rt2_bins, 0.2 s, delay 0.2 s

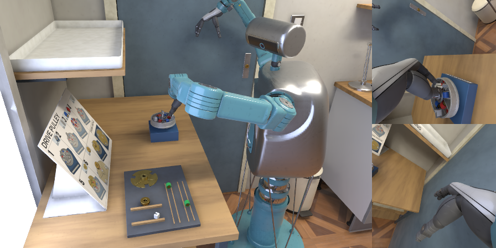R 417 -366 383, 0 0 -100, 100 0 0, 96, tips 15 -12 123, 21 106 124, 4 106 125. L 502 58 126, 39 -4 -92, 9 100 0, 2, tips 15 -34 124, 16 -57 126, 7 -45 63. Base. Camera 215 1153 694, 17 -86 -48, -98 -21 2

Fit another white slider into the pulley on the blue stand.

0 128 128 128 128 128 128 0 128 128 128 128 128 128 128 128 128 128 128 127 128 128 128 255 128 128 128 128 128 128 128 128 128 128 128 128
